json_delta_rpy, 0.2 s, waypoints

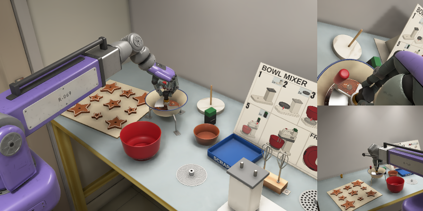R 677 40 991, -1 0 -100, 71 -71 -1, 18, tips 15 30 122, 23 63 123, 6 63 123, -8 28 68, -16 30 59. Base. Camera -107 -759 1683, 57 61 -56, 71 -71 -5

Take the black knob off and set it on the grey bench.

{"arm": {"position": {"x": -0.7, "y": 0.3, "z": -0.2}, "rotation": {"roll": 0.4, "pitch": -0.2, "yaw": 26.5}, "grip": 0.04, "thumb": {"thumb_x": 2.5, "thumb_y": 20.5, "thumb_z": -7.6}, "index": {"index_x": -1.7, "index_y": -11.9, "index_z": -2.8}, "middle": {"middle_x": -0.2, "middle_y": -10.8, "middle_z": -4.2}, "ring": {"ring_x": -0.1, "ring_y": -0.7, "ring_z": -3.1}, "little": {"little_x": 0.0, "little_y": 1.0, "little_z": -0.2}}, "base": {"forward": 0.2, "left": 0.0, "turn_left": 0.0}}
